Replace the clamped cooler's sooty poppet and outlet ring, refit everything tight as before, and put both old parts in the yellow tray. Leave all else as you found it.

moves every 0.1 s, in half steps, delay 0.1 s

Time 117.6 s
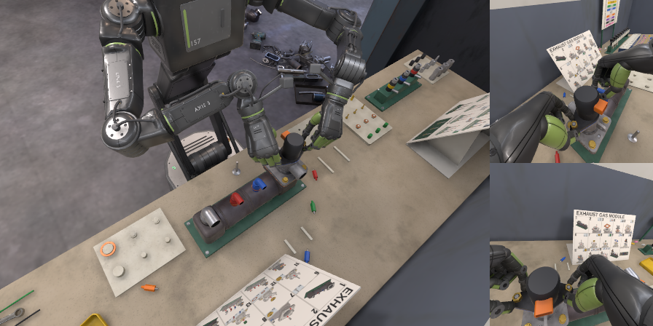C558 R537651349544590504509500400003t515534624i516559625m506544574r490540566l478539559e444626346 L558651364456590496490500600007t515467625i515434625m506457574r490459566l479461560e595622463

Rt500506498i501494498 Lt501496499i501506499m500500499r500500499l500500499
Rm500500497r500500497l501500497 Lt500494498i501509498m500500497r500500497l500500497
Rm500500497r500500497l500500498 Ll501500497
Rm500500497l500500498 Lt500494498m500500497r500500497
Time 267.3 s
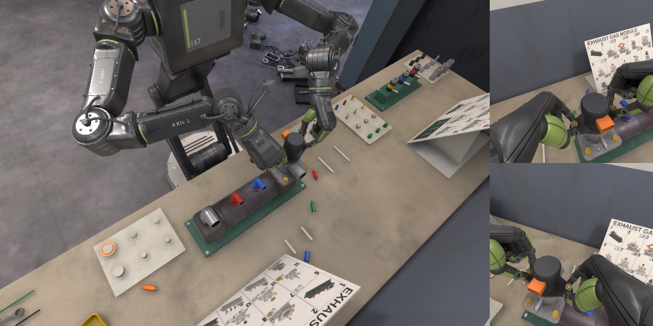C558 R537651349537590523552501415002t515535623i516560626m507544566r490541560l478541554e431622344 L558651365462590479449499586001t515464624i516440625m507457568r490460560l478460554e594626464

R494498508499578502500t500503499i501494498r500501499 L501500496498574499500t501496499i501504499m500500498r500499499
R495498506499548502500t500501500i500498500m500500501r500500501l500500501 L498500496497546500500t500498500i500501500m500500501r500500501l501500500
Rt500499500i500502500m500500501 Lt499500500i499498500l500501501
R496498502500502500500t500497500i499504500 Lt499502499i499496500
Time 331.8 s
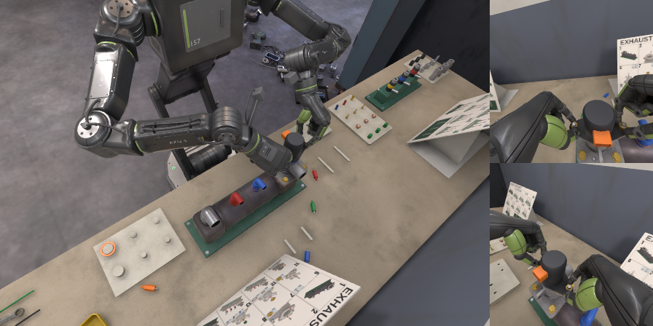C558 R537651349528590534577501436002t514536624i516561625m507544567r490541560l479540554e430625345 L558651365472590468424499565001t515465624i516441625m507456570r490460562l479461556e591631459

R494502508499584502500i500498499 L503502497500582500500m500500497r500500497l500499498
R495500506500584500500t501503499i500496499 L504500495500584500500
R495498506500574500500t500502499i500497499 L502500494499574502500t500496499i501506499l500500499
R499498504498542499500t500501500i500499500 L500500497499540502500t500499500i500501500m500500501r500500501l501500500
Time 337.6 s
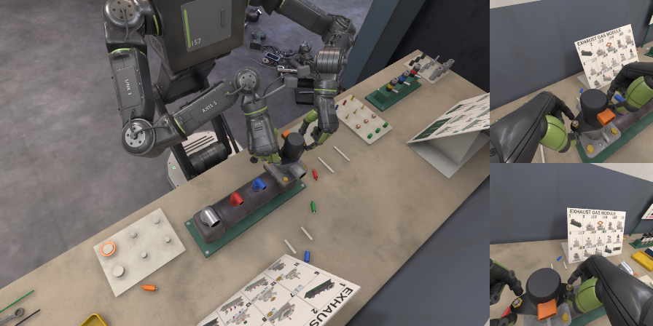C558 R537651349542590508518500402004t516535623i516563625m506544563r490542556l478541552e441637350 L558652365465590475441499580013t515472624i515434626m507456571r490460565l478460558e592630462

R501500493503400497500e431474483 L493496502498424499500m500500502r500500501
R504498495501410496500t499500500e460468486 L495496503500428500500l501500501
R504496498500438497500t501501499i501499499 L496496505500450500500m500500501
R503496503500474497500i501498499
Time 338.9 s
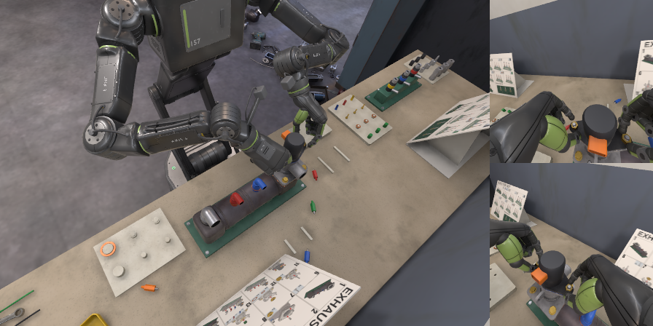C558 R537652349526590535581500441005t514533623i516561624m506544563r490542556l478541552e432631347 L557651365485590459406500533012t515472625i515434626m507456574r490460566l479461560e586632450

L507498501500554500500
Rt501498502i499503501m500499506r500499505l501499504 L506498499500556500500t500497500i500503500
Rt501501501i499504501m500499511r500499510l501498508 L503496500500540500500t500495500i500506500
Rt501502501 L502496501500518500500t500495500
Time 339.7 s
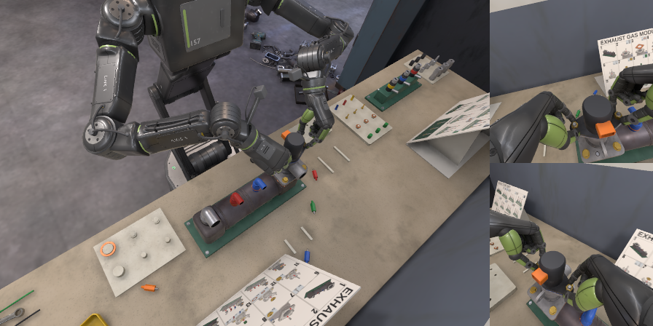C558 R537652349526590535581500441003t515535624i516561624m507543573r490541566l478539559e432631347 L558651365469590469429500571004t515467624i516440625m507456574r490460566l479461560e592630461

Rm500500497r500500497l501501497 Lm500500497r500500497l501500497
Rm500500497r500500497l501500497 Lm500500497r500500497l501499498
R496500505500524503500m500500497l500500498 L500498500500524500500m500500497l501499498
R495502506500558503500i500495498m500500497r500500497l500500498 L500500497500560500500m500500497r500500497l500500498
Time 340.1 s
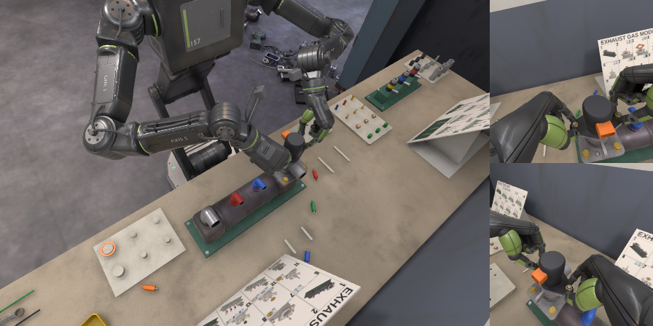C558 R537652348527590535579500439001t515535624i516559625m507543569r491540561l479540555e432631347 L558651365469590470431500572002t515465624i516441625m507456570r490460562l479460556e592630462

R494502508499578502500t501507498m500500497l500500498 L501500496502578501500
R492502507500584500500m500500497r499501497l500501498 L501500496502582501500m500500497r500499497l500500498
R492502507500586500500 L498502493500584500500
R494502508499584502500t503505499m500500498 L493502492499584502500t499493498i501507497l500500498
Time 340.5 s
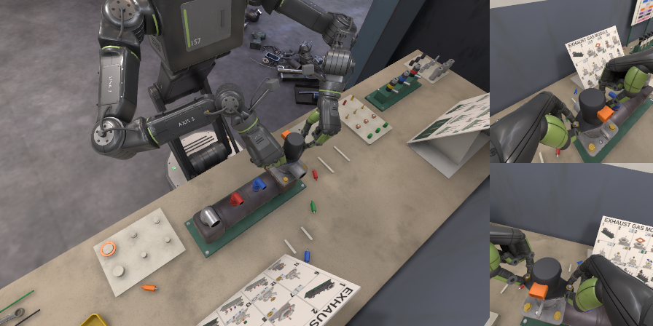C558 R537652349541590515534500406001t514536624i516560625m507543565r490541558l479540553e440635349 L559651364457590492480499598001t516465624i516442625m507456566r490459559l479460553e593627462

R495500506499560502500t501502499i500497499m500501500e564506513 L490502497499560502500t500498499i500502499l501500500
R497502503500528500500t501499500i500499500m500500501r501499501l500499501e532498505 L487502500500526500500t501502500i500498500m500500501r500501501l500500501
Rt501497500i500501500 Lt501503500i500496501
Rt501496501i500503500 Lt502505500i500495500
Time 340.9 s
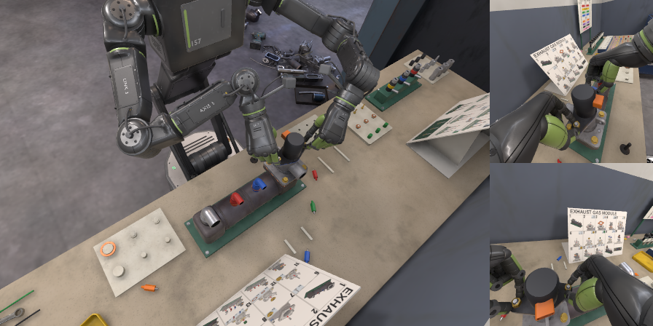C558 R536651349544590500500500400002t513536623i515561625m507544564r490541558l478540552e448635350 L559651364456590506515501599003t515466624i516441625m507456566r490459558l479460553e592627457

Lt501504500i499495500m500500501
Ri500501500 Lt500502500
R500500503t500497500i500499500 Li499496501
R500500503500498500500i500498500 Li499495501
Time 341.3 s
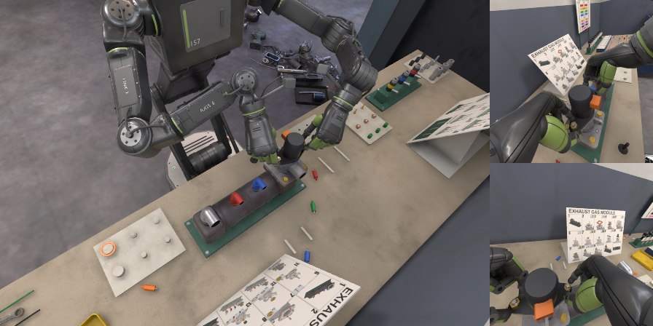C558 R536651349544590500499500400005t514534624i516564625m507543565r491540558l478540553e448635351 L557651364457590506515500599009t517470624i516438624m507456567r490460559l478460553e592627457

R501500498500474500500 L502500504500474500500
R501500496500440500500 L499502507500440500500i499494501
R499500494500420500500t500499501 L497502510501420498500i499495501e504524539
R499500494501410498500 L495502509501412498500e481558513
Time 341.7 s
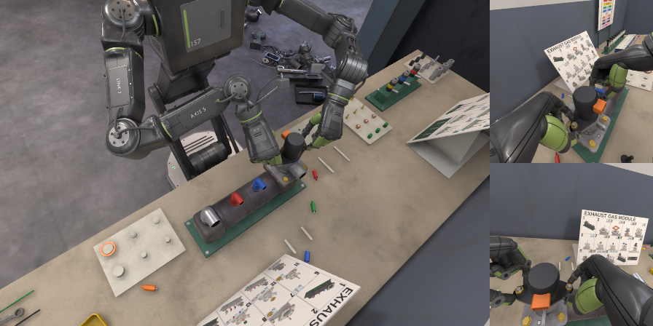C558 R537652349540590516536501407007t514531624i516563625m507543565r491540558l478540553e438634348 L558651364457590491479500598011t517470624i515434625m507456567r490460559l478460553e593629464

R502498494501406498500t500501500e447468486 L495500509500406500500i500499501e470562489
R504498495500410497500 L497496507499406502500
R507498498500414497500 L498494506497410500500i500502500r500500501
R506496502501434496500i501497499 L498494506498432499500t499501500m500501503r500500502l501501502e481502451
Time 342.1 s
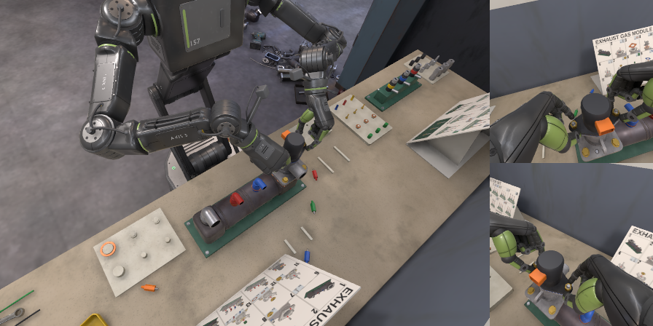C558 R537652348521590537586501449008t514532624i515565625m507543565r491540558l478540553e432628346 L557652365472590466422499563012t517470624i515432626m507456567r490460559l478460553e587639458

R504494508501466496500 L498494506498468499500i500502499m499501505l500501504
Ri501495498 Lt499501501r500500502
Ri502494498 L501496506500498500500r500500502l500500503
Ri502493498 Lm500500502r500500502
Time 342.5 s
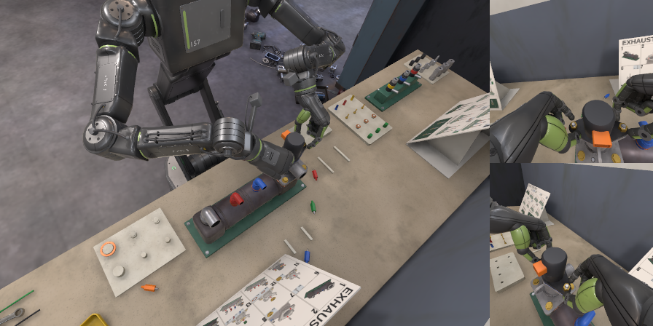C558 R537652347517590540592500461008t514532624i515567625m507543565r491540558l478540553e433628346 L557651365477590462414500551012t515472624i515434625m506457572r490460562l478461557e586638455

Ri502491498 Lr500500502l501500502
Lm500500502r500500502
Ri502490498 Lr500500502
Ri502489498 Lr500500502
Ri503488497
hold
Ri503487497
Ri503487496
Ri503486496 L498498506
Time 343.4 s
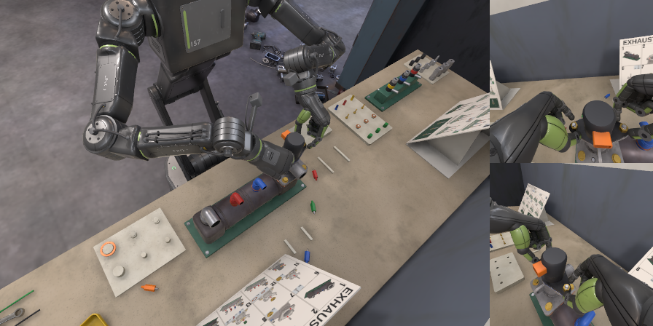C558 R537652347517590540592500461007t514532624i515565625m507543565r491540558l478540553e433628346 L557651365477590463414500551012t515472625i515434625m506457574r490460566l479461559e586638455

Ri503486496
Ri503485496
R500494513
R500488513i503484495
R499484514
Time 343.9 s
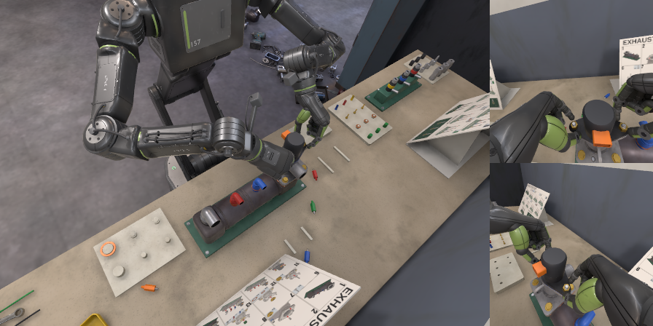C558 R537652347517590540592500461007t514532624i515565625m507543565r491540558l478540553e433628346 L557651365477590463414500551012t515472625i515434625m506457574r490460566l479461559e586638455

R498488509
R497496503502506501500i501495498
R494504501500536503500i500497499e494524508
R490508502500570503500i500499499e492546517 L500498500500504500500
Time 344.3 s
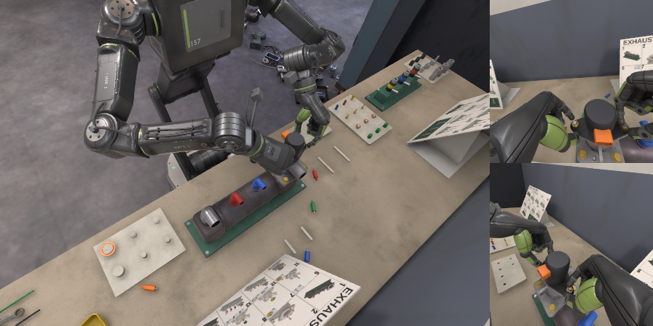C558 R537650349519590540590500457002t514532624i518554622m507543565r491540558l478540553e433630346 L558651365477590462414500551012t515472625i515434625m506457574r490460566l479461559e586638455

R489506504499588502500i499501500e502542517 L500498500500534500500
R489506504499590502500t501503501i498506502m499500509r499500508l501499506 L503498497501562498500t500494499i500504500
R492506501500560500500t501502500r499500507 L504498498498550499500
R493506497500524500500t502506498i499501501m500500504r499501503l500500503 Lt500495500i500504500
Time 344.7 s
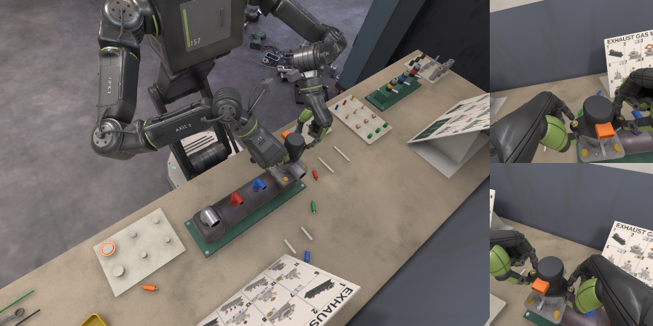C558 R537650350538590522551500414002t514533624i517557623m506543570r490540563l479539556e436636349 L558651365468590471432500573008t515470624i515436625m506457574r490460566l479461559e590636462

Rt501507497i499499500m500500497r500500497l500501498 L497498497500504500500t500497500i501505500
R492506494500502503500m500500497r500500497l501500497 Lt500499500i500503500
Rt500504499i499498500m500500497r500500497l501501497 Lt500494498i501507498m500499498r500500498l500500498
R490506497500504503500t500502500i499500500m500500497r500500497 L496498502500502500500t501490497i501509497m500500497r500500497
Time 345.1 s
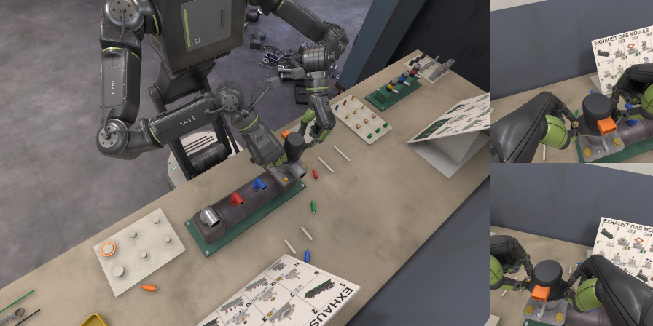C558 R538650349540589521547499412000t516539622i517555623m506543570r490540562l479539556e436636349 L558651365467590472435500576003t515466624i516440625m506457574r490460566l479461559e590636462

R488506498500526503500t500503500i500499500m500500497l500500498 L497498500500526500500m500500497l501500497
R489508501500552503500i500498500m500500497r500501497l500500498 L498498496500554500500i501509497m500500497r500500497
R489508501500564503500m500500497l500500498 L499498494500568500500m500500497r500500497l501499497
R487508503500566503500t500503499m500500497r500501498l500501498 L497500495500570500500m500500497
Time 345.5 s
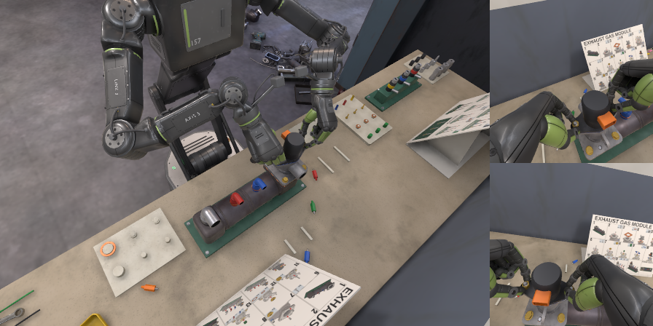C558 R538650350543589513530499405000t516541622i517555623m506543567r490540559l479540554e441637350 L558651365462590479452500588001t516465624i516441625m506456571r490460563l479461556e591634464

R487508503502566504500t500503499i499497499m500501498r500501498e572504519 L493500492500572500500t500492498m500500497r500500497l500500498
R486508504502564504500t500503499i500498499e570494518 L489500494500568500500t500495499i501507498l500500498
R485506503499544504500t500499500i499501500m500500501r500500501l500500501e547492512 L487500497500544500500t500498500i500501500m500500501r499500500l500500499
Rt499493502i498507502m500499505l500500503 L486500501500518500500t500501500i500497501r500500502l500500501
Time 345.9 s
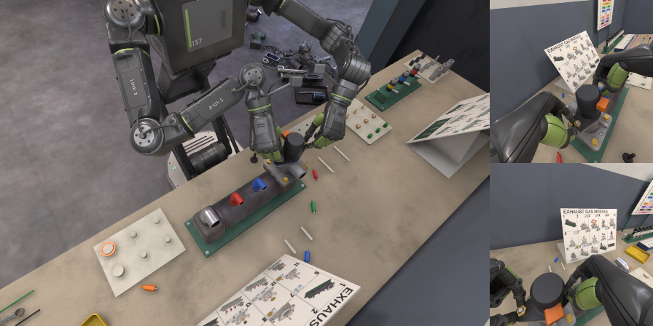C558 R539650350545589492483500401000t516541622i518553623m506544564r490542557l479541552e455638354 L559651364456590500501500600000t515463624i516443624m506456567r491460559l479460554e591631460

Rt499488502i497512503m500499510r500499506l500499507 Lt500503500i499495501r500500502
R482506501t500489502i497513503m500500508 Lt500505499i499494500
Rt500492501i496515503m500501505l500500503 Lt500504500
Ri496513502r500500502l500500502 Li500497500
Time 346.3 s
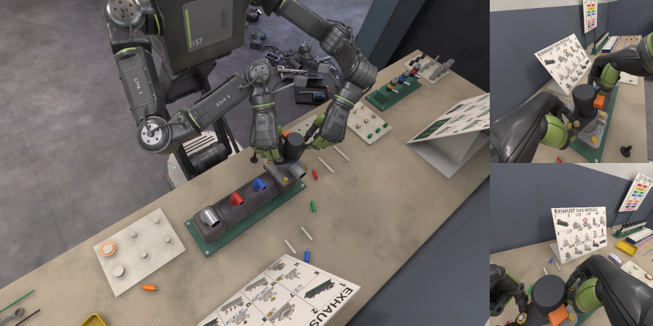C558 R538650350543589488476499403004t515532624i517558624m506543572r490541562l478540558e457637354 L559651364456590503509501600004t515466624i515439625m506456569r491460561l479460555e590631458

Ri499503500r500500502l501500501 Li500497500
R504498501502496501500i500498500 L503502503503496500500
R504498498502468501500r500500502 L503500505501466498500
R501496493501434498500 L501498508501432498500i499497501e507514536
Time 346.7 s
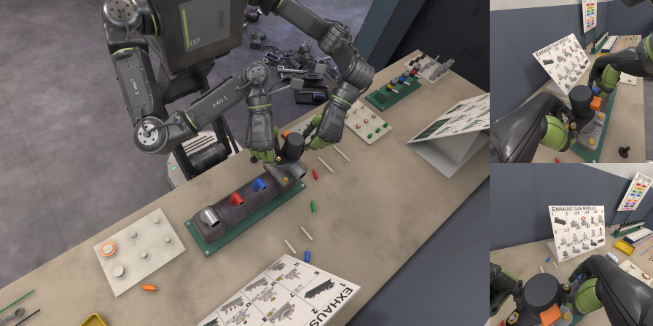C558 R536651350542590490477500403013t515528624i515568626m506544574r490541564l479540559e457638354 L557651364456590504508500600007t515469624i516437624m506456569r491460561l479460555e590631458

R496496492501416498500 L494498511500416500500
R496496492500412497500 L489496507500412500500
R499496494500410497500e424480482 L492494507498412499500i500501500m500500501l501500501
R502496494501410498500 L492494507498412499500t500502500m500500502r500500502l500500502
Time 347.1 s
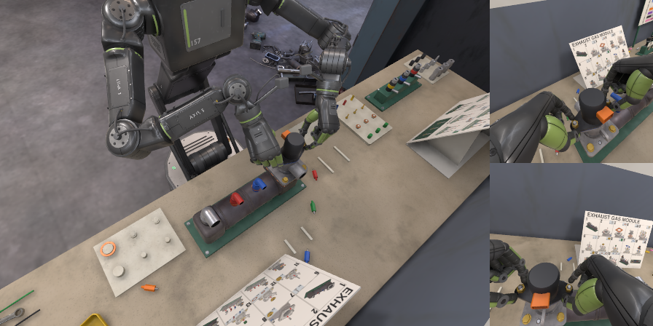C558 R537651349539590518541501409013t515528624i515566626m506544574r490540565l479540559e436635349 L558651365463590477446499584009t515469624i515434625m506456569r491460561l479460555e590635463

R502494494501418498500e467470486 L493494505498416499500m500500502l500500504
R501494496501450496500 L495496503500448500500t500503500m500500502r500500502
R501494498500482497500 L497496503500482500500i500499500m500500502r500500502
Lm500500502r500500502l500500501
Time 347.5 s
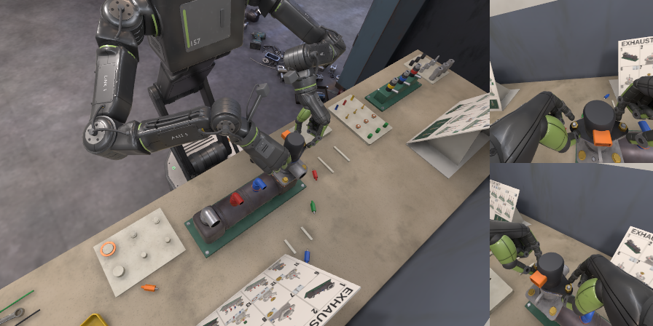C558 R537651348527590534577501437013t515528624i515566626m506544574r490540566l479540559e432631347 L557651365478590462414500550010t515471624i515435625m506456571r491460563l479460558e586637455

Lm500500502
Lm500500502r499500502
Li500501500
R497498500
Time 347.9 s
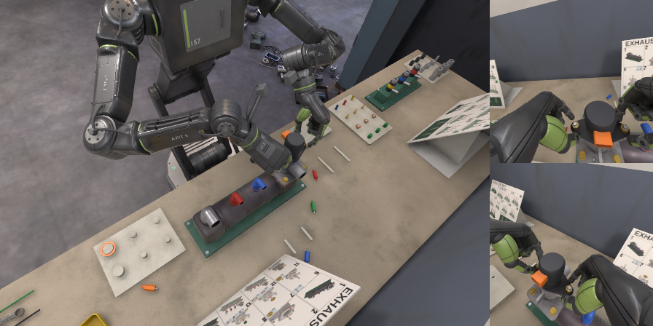C558 R537651349527590535578500438013t515528624i515566626m506544574r490540566l479540559e432631347 L558651365479590462413500549012t515472624i515434625m507457574r490460565l479460559e586637455

Lr500499500
L499498502
hold
L499498502
L498500499
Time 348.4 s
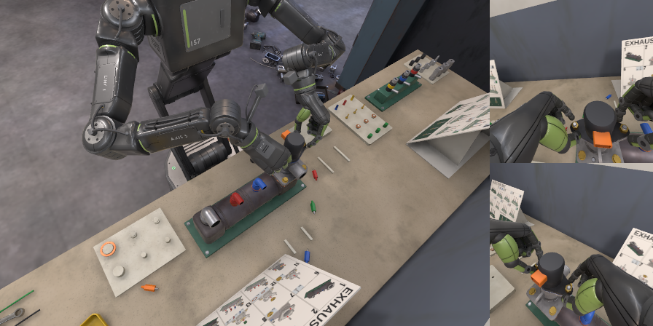C558 R537651349527590535578500438013t515528624i515566626m506544574r490540566l479540559e432631347 L557651365479590462413500549012t515472624i515434625m507457574r490460566l479460559e586637454

hold
hold
hold
R497502507500542500500e510526510 L502500501500540500500
R494504508499578502500t500505500i501493500e524536515 L504502498500574500500t500497500i500504500
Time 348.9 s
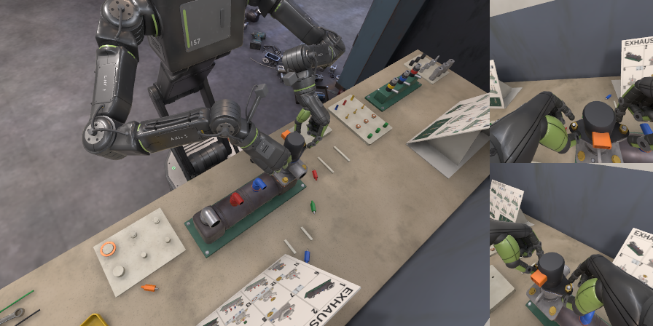C558 R537651348528590533576501435013t515528624i515566626m506544574r490540566l479540559e432633348 L557651364477590463415500553012t515472624i515434625m507457574r490460566l479460559e587637457

R497500507498558499500 L507500501500554500500
R502498504498522499500t500505500i501493500 L505496504499520502500t500497500i500505500
Rt500501500i500496499 Lt500497500i500505500
R497498500t500504499i501493498m500500499r500500499
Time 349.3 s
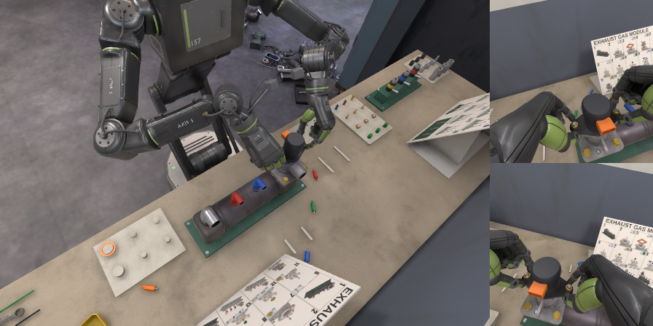C558 R537651349538590521550500413005t515533624i516561626m506544574r490540566l479540559e435636349 L558651365466590472436500577006t515469624i516439625m507457574r490460566l479460559e590635462

Rt500503500i500498499m500500501r500500501 Lt500497501i500502500
Lt500501500
Rt500502499i501495498m500499500 Lt501497499i501506498m500500499r500500499
Rt501506498i502490497m500500497r500500497l500500498 Lt501493498i502510497m500500497r500500497l500500497
Lt501494498l501500497
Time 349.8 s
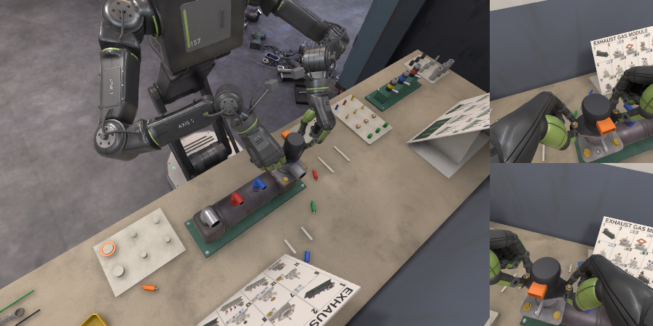C558 R537652349538590522550500413002t515535624i516560626m506543574r490540566l479540559e435636349 L558651365466590472436500577003t515466624i516441625m507456574r490460565l479460559e590635462

Ri502490497m500500497l500500497 Lt500494498m500500497r500500497
Rt500506498i501490497m500500497r500500497 L496498502m500500497r500500497l501499498
Rm500500497l501501498 Lm500500497l500500498
Rm500500497r500500497l501501498 Lt501494498m500500497r500500497l500500498
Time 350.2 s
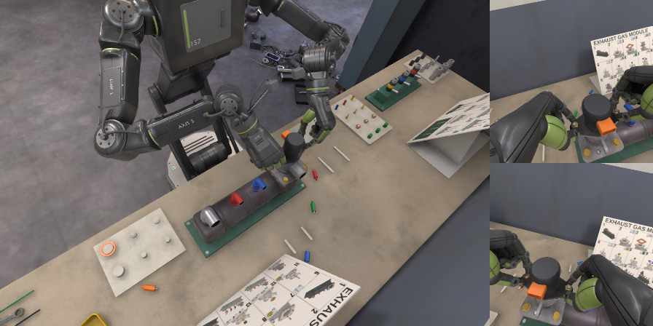C558 R537652349538590522550500413002t515535624i516559626m507544570r490540562l479540556e435636349 L558651364466590472436500577002t515466623i516442625m507456570r490460561l479460555e590635462

Rt501506498m500500497r500500497l500501498 Lm500500497r500499497l500500498
R497496503500502500500t501507498i502489497m500500497l500500498 L496498502500502500500t501492498i501510497m500500497l500499498
R496498505500516500500t501508497i502488496m500500497r499501497l500500498 L497498500501516498500t502489497i502514495m500500497r500499498l500499498
R495498506500528500500t501508498m500500497l500501498 L498500499501530498500m500500497r500499498l500499498
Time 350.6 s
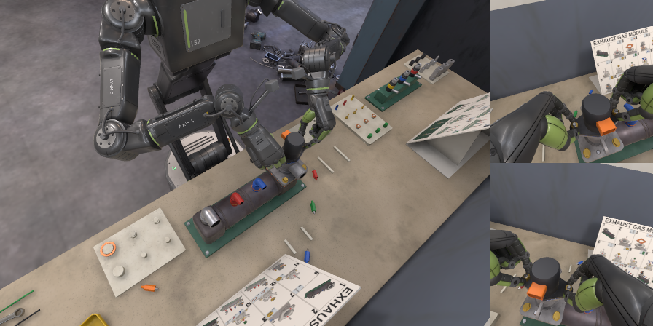C558 R537652349538590521548500412002t515535624i516558626m507544566r491540559l479541553e436636349 L558651364466590473437500578002t515466623i516442626m507456566r490459558l478459553e590635463

R495498506500534500500t501507498i501490496m500500497 L498500499500536500500t501488497m500499498
R495496506500538500500 L497500500500538500500t500488496m500499498r500499499l500499499
R495498506500538500500t502505499i501491497m500501499r500501499l500500499 L496500499500538500500r499499499
R496498505500536500500t503507498i502489496 L496500499502536501500t498489497i502512496
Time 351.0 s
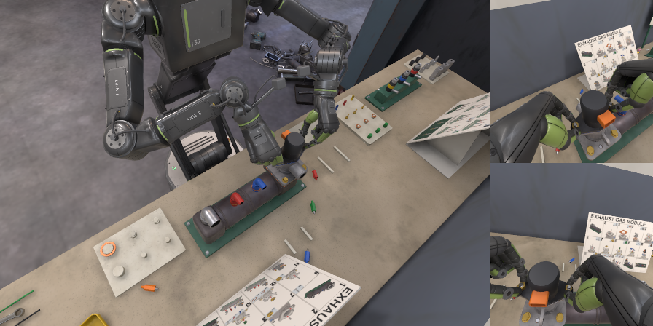C558 R537651349543590510523500403001t513536623i516559626m507544563r490541557l478542552e443638351 L558651364460590483460500592003t517466624i516443625m507455563r490458557l478458551e592633464

R496498505500522500500t504509497i502486495r500501499 L494502501502522501500t498490497i502511496r500499499
Rt505508498i502487496r500501499 L494502501
Rt505508498 L493502502500502500500t498491497i502510497
Rt505509497i502486495 Lt497492497
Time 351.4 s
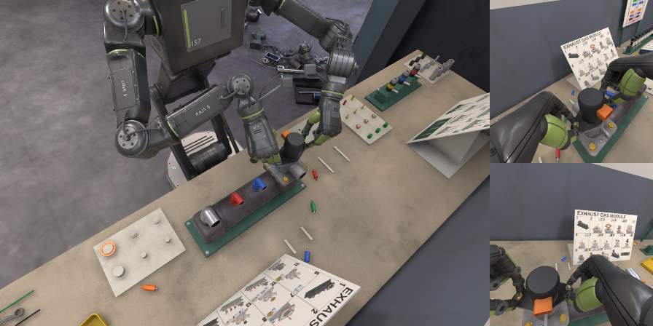C558 R537651349544590504511500401001t513536623i516559626m507545563r490542556l478542551e446638351 L558651364458590488472500596003t517467624i516443625m507455563r490457556l478458551e592632464

Rt505508498r500501500 Li501509497
Rt505507498i502488496
Rt506506498
Ri502489496 Lt501490497i502512496
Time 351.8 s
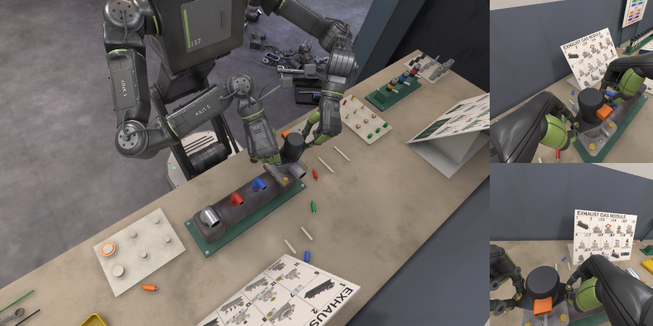C558 R537651349544590504511500401001t513536623i516559626m507545563r490543556l478542551e446638351 L558651364458590488472500596002t513465623i516443625m507455563r490457556l478458551e592632464

R496498502500504500500t505506499 L493502502502504501500t503489497i502513495
R496498505500518500500t505507498i501488496 L493502499502518501500
R497498507500534500500t505510497i502485495 L493502499500534500500i502514495
R497500507500540500500e548498513 L491502498500540500500t503489497
